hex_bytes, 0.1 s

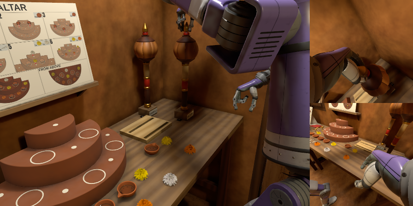R 380 397 918, -16 91 -39, -93 0 38, 28, tips 15 17 124, 15 77 126, 6 43 75, -10 40 66. L 154 78 1186, 1 100 0, 65 0 -76, 31, tips 15 -24 124, 24 -70 125, 6 -70 126, -10 -43 56. Base. Camera 562, -1 37 93, 100 2 0

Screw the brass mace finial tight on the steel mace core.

800800800800800800B688008008008008008008008008008008008008037FA8078137EC5ACAD9800800800800800800800800800800800800800800800
